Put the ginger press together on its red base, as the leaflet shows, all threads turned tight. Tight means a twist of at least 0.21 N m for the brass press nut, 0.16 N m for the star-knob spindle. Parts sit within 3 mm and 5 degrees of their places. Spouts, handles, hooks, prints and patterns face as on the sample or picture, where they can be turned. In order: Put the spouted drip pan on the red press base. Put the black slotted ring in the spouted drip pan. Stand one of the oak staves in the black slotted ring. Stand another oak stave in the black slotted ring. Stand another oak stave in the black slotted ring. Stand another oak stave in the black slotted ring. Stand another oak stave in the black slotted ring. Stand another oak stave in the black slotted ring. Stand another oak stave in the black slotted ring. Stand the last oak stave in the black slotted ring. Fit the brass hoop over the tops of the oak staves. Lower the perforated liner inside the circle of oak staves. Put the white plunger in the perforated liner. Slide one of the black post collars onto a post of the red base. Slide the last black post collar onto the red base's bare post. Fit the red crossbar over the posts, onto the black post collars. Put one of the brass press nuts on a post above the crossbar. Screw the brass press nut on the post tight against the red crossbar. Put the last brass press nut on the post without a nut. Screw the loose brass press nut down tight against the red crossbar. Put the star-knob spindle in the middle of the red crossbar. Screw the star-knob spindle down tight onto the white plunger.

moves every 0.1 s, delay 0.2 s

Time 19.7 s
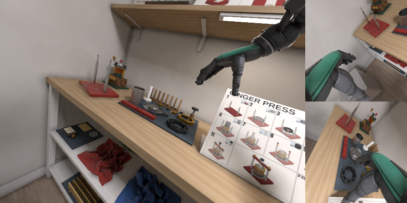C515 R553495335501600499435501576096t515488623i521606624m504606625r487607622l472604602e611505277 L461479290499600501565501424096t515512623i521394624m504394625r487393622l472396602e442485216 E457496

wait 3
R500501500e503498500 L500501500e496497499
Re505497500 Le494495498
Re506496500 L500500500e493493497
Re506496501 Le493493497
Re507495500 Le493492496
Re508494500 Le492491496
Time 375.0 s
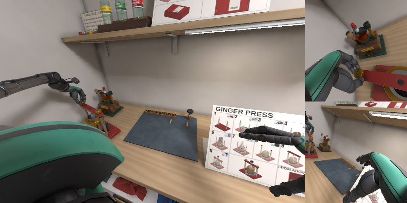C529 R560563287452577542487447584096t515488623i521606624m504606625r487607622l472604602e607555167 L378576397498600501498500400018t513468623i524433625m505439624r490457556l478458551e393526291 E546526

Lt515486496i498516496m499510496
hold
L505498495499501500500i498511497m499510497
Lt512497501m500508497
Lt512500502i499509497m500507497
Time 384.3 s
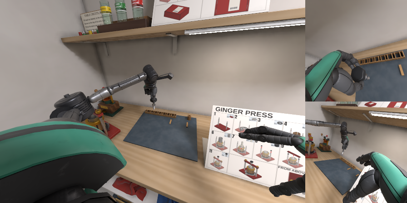C529 R560564287452577542487447584096t515488623i521606624m504606625r487607622l472604602e607555167 L492576397500600501512501401038t515479624i525426625m506426625r490458556l478459551e421544329 E546526

L447486492500490500500
L447487492499490500500
L447487493499491500500e475477469
L447487493500491500500
L446487492500490500500
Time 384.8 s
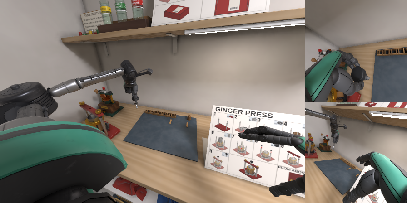C529 R560564287452577542487447584096t515488623i521606624m504606625r487607622l472604602e607555167 L464570393500600501529501404038t515478624i525426625m506426625r490458556l478459551e405529313 E546526

L447487491500490501500
L447486492499490501500
L447487492499490500500
L447487492500491500500t503473492i497515497r500499500
L447487492500491500500
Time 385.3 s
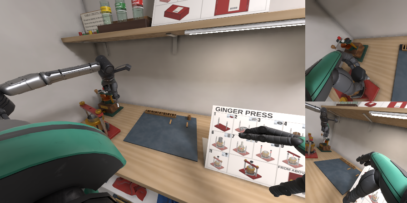C529 R560564287452577542487447584096t515488623i521606624m504606625r487607622l472604602e607555167 L435563388500600500546500411038t515478624i525426625m506426625r490458556l478459551e396521296 E546526

L447487492500490500500
L450489492500490500500
L453492492499491501500
L462495494499493501500
L471499496500495500500
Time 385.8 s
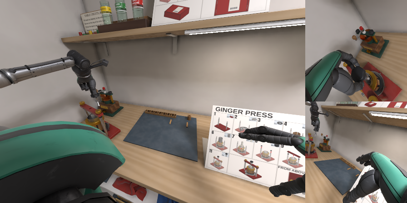C529 R560564287452577542487447584096t515488623i521606624m504606625r487607622l472604602e607555167 L408557384500600500560500420038t516479624i524426625m506426625r490457556l478459551e393518284 E546526

L482502497500497500500
L492503499
L498503500500499501500
hold
hold
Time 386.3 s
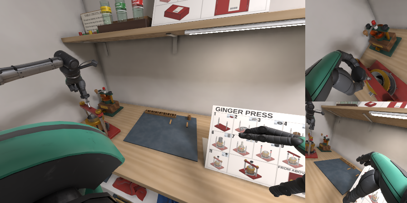C529 R560564287452577542487447584096t515488623i521606624m504606625r487607622l472604602e607555167 L399558383500600500565500424038t516479624i524426625m506426625r490457556l478459551e392518282 E546526

hold
L500501499
L501502499501500499500
L501504499
L500505499501500499500
L500505500
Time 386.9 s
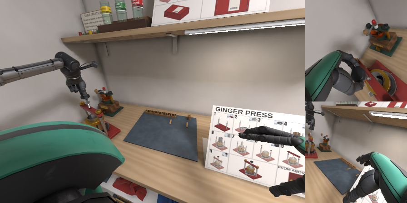C529 R560564287452577542487447584096t515488623i521606624m504606625r487607622l472604602e607555167 L400559383500600501565500424038t516479624i524426625m506426625r490457556l478459551e392518281 E546526

L500505500
L500505500
L500505500
L500505500e499505500
L500505500t502473492m500513497
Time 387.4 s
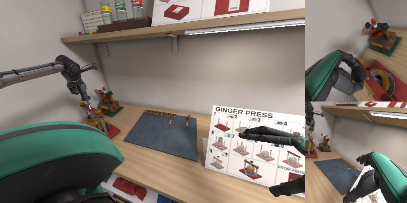C529 R560564287452577542487447584096t515488623i521606624m504606625r487607622l472604602e607555167 L399562383501600501565500424038t516479624i524426625m506426625r490457556l478459551e392518281 E546526

L500504500
L500504500
L500504499
L500504499
L500503500t502474493i499514497
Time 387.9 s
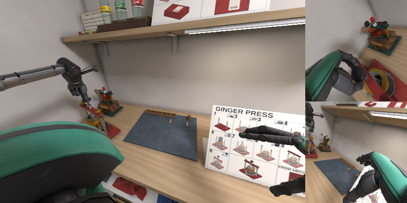C529 R560563287452577542487447584096t515488623i521606624m504606625r487607622l472604602e607555167 L399565383501600501565500424038t515479624i524426625m506426625r490457556l478459551e392520280 E546526

L501502500
hold
Lt501475493m499512497
Lt501476493i498513497
Lt501477493m500511497
L500501500500502499500t501477494
L500500499500511499500t502476493
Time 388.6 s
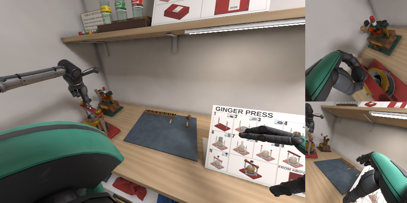C529 R560563287452577542487447584096t515488623i521606624m504606625r487607622l472604602e607555167 L399566383501600501565501424038t515479624i524426625m506426625r490457556l478459551e392520281 E546526

L500500499499522499500t502474493i498514497m500512497
L500500499499535500500
L500500499500544500500
L500501499500548499500
L500501500500549499500
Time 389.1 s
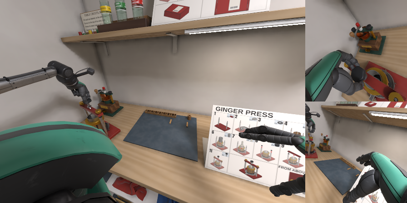C529 R560563287452577542487447584096t515488623i521606624m504606625r487607622l472604602e607555167 L399566383501600500524500403038t515478624i524426625m506426625r490457556l478459551e390525276 E546526

L500501500500550500500
L500500500500550500500
L500500500499550500500
L500500500499549500500
L500500500500549500500
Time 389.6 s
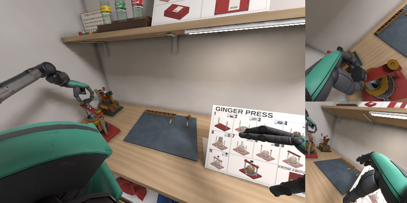C529 R560563287452577542487447584096t515488623i521606624m504606625r487607622l472604602e607555167 L399566383500600498440498420038t515478624i524426625m506426625r490457556l478459551e390536286 E546526

L501500500500548500500
L501500500500540501500
L501500500500530501500t501481495i499510498m500509498
L501500500499517501500t500493499i500503500m500503500
L500500500499504501500t499500500i500499500m500499500
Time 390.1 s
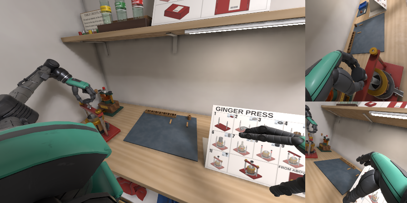C529 R560563287452577542487447584096t515488623i521606624m504606625r487607622l472604602e607555167 L398566383499600498401498483038t515479624i524426625m506426625r490457556l478459551e400536308 E546526

L500500499501489501500t500501500i500498500m500498500
L500499499502478501500i500497500m500497500
L500499498502466500500t501501500i500497500m500497500
L500499499501456500500t501505500i500495500m500495500r500501501l500501501
L501500499501451500500i500497500m500497500r500500503
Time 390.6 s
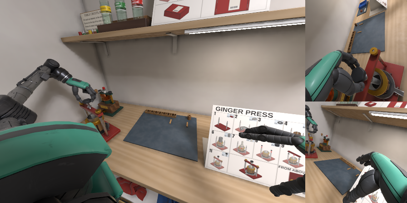C529 R560563287452577542487447584096t515488623i521606624m504606625r487607622l472604602e607555167 L399566383498600499408498461044t515482624i524424625m506424626r490457556l478459551e395537300 E546526

L501500499501451500500t500503500r500501504l500501504e486497455
L500499499501451500500r500502507
L499499500501451500500l501501506
L500499500501451500500r500500503
L501500500501451499500r500500502l501501504e502472488
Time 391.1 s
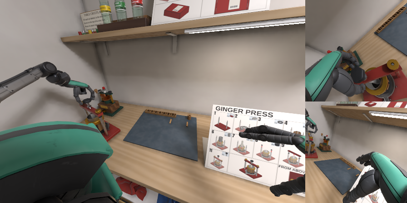C529 R560563287452577542487447584096t515488623i521606624m504606625r487607622l472604602e607555167 L399566383498600499472499404051t515486625i524421625m506421626r490459563l478460555e389532278 E546526

L501499500501451499500r500500502
L500499501500451500500
L500501501500451500500e510478521
L500500501500450500500t500497500i500503500m501503500
L500500500500450500500t500495500i500505500m501505500
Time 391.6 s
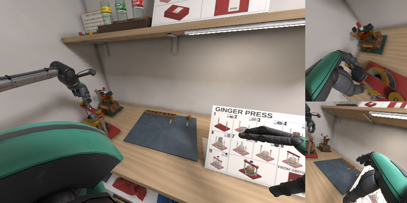C529 R560564287452577542487447584096t515488623i521606624m504606625r487607622l472604602e607555167 L399566383499600500556500417051t515486625i524421625m506421626r490459566l479461559e392518280 E546526

L500500500500452500500i500505500m500505500
L500500500500460500500t500495500i500505500m500505500
L500500500499471500500t499496500i500499500m500505500
L500500500499494500500t500496500m500501500
L501500500500516500500t501490498i499506499m500505498r500500499
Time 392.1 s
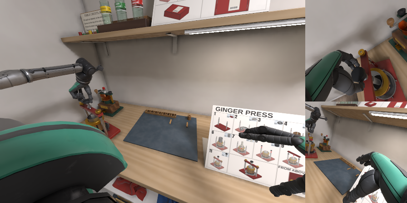C529 R560564287452577542487447584096t515488623i521606624m504606625r487607622l472604602e607555167 L399566383499600501598501479041t515481625i524425626m506426626r490459566l479461559e398516296 E546526

L500500499500534499500t502480495i499512498m499510496r500500497l500500498e489501472
L500500499500544499500t501483496i499510498m500510497l501500497
L500500499500548500500t501482496i499510498m500511497r500500497
L500500499500549500500t501480495i499511498m500512497r500500497l501499497
L500500500500549500500t501476494i498512498m500513496
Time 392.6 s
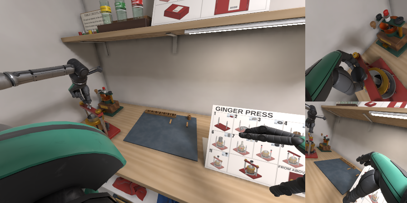C529 R560563287452577542487447584096t515488623i521606624m504606625r487607622l472604602e607555167 L399566383499600500570501428038t516479624i524426625m506426625r490459563l479461557e393517283 E546526

L500500500500549500500t501474492i498514497m500515495r500500497l500500498
L501500500500549499500t501472492r500500497l500500498
L500500500500549499500t501473492l500500498
L500500500500549499500t501475492m500514495r499499498l500499498
L501500500500550500500t501476493i499513497m500513496r499499498
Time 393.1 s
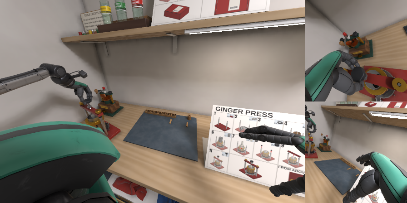C529 R560563287452577542487447584096t515488623i521606624m504606625r487607622l472604602e607555167 L399566383499600500489500401037t516479624i524427625m506427625r491460558l479460553e389528276 E546526

L501500500501550500500t501477494i499512498l500499499
L501499500501549500500t501478494i499511498m500512496r500499499l500499499
L501499500500549501500
L501499500500548501500t501484497i499508499m500509498
L501499500500540500500t500494499i500503499m500503499
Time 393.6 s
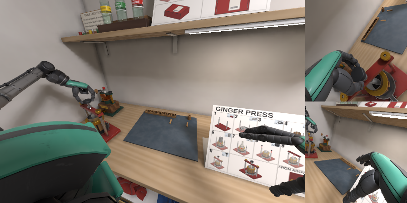C529 R560563287452577542487447584096t515488623i521606624m504606625r487607622l472604602e607555167 L399566383499600500416499446038t515479624i524427625m506427625r490458557l478459551e393537294 E546526

L501499499500530500500t500501500i500499500m500499500r500501500
L501500499500517501500i500498500m500498500
Lt500501500i500497500m500497500
Li500497500m500497500
Lt499504500i500495500m500495500r500500502l500501501
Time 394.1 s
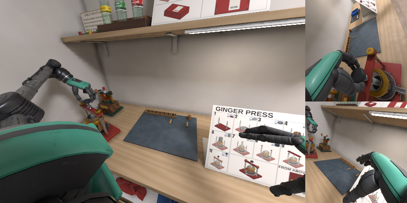C529 R560563287452577542487447584096t515488623i521606624m504606625r487607622l472604602e607555167 L399566383499600500401499489043t516483624i524426625m506425625r490459557l478459551e400536309 E546526

Lr500500504l501502503
Lr500501503l501502505
L499500500t500501500r500501506l500500504
Li499500500l500500503
Lt500499500r500500504
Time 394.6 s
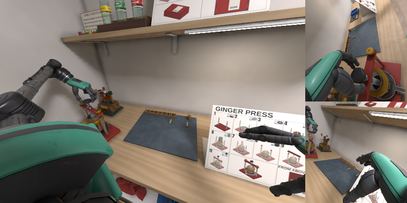C529 R560563287452577542487447584096t515488623i521606624m504606625r487607622l472604602e607555167 L399566383499600500401499489051t515487624i524421625m506420625r490460561l479461556e400536309 E546526

Ll500500502
Lr500500502
Ll500500502
L499499500500495500500
L499499500500484500500
L500500500500471500500
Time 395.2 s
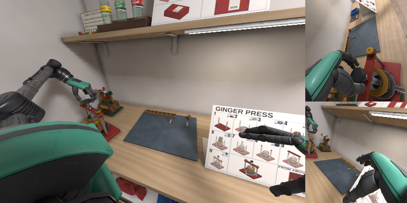C529 R560563287452577542487447584096t515488623i521606624m504606625r487607622l472604602e607555167 L399566383498600500401498486050t515486624i523421625m506420625r490460566l478461559e400536308 E546526

L500500499500460500500
L500499499500454500500
L500499499501451500500
L500499500501451500500
L501500500501451499500e493485464
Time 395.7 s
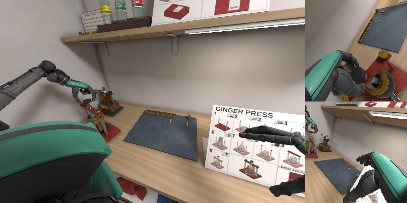C529 R560563287452577542487447584096t515488623i521606624m504606625r487607622l472604602e607555167 L399566383498600499434498425050t515486624i523421625m506420625r490460566l478461559e390535287 E546526

L501500500501451500500
L500499500501451500500
L500499500501451500500e506469493
L501499500501451499500
L501500500500451499500
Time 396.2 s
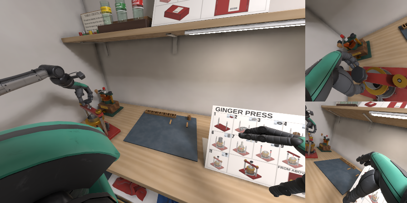C529 R560564287452577542487447584096t515488623i521606624m504606625r487607622l472604602e607555167 L399567383499600500516500401050t515486624i523421625m506420625r490460566l478461559e390523276 E546526

L501500501500451500500
L500500501500451500500t500495500i500505500m500505500e511489533
L500500501500451500500
L500500500500455500500t500495500i500505500m500505500
L500501500499464500500t500496500i500505500m500505500
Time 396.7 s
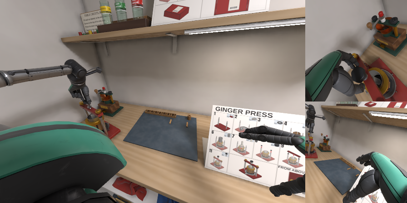C529 R560564287452577542487447584096t515488623i521606624m504606625r487607622l472604602e607555167 L399566383499600501586501450044t515483624i523424625m506424625r490460566l478461559e395514288 E546526

Lt500496500i500502500m500502500
L500501499499505500500t502484497i499507499m500507498r500499498l501500498
L500500499500526499500t503473493i499512497m500511496r500500497
L500500499500540499500t503470491i499514496m500513495l501500497
L500500499500546500500t502469491i499516496m500515495r500500497
